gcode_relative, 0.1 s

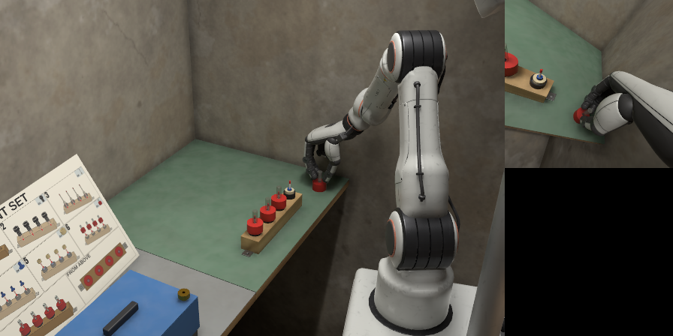R 342 -541 51, 2 -1 -100, 89 -46 2, 14, tips 21 48 176, 33 83 178, 9 83 178, -14 57 94, -30 55 85. Base. Camera 115 1012 959, 24 -84 -49, -96 -27 -1

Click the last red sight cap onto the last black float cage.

G91 G1 X-0.2 Y0.0 Z-1.2 A0.0 B0.0 C0.0 S6.6
M100 (index) 0.0 -1.3 0.3
M100 (middle) 0.0 -2.4 0.3
